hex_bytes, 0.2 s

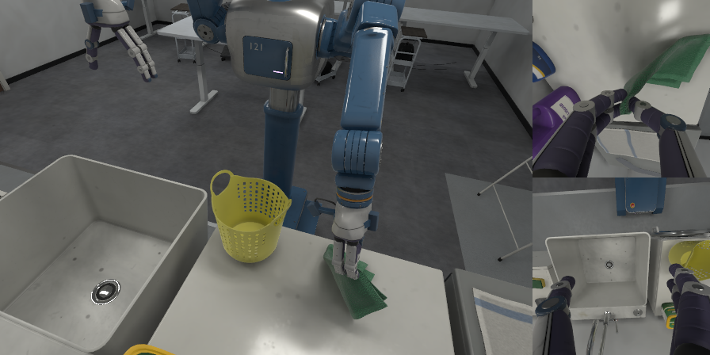R -315 258 651, 0 100 0, 95 0 -31, 126, tips 0 -75 146, 12 74 147, -12 74 147. L 177 493 306, 9 95 -31, 55 21 81, 0, tips 0 15 146, 12 0 146, -12 0 147. Camera 650, 2 66 75, 100 -4 0

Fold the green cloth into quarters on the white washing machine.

8008008008008008000008008008008008008008008008007B17B16617FF7E26FBFFF800800800800800800800800800
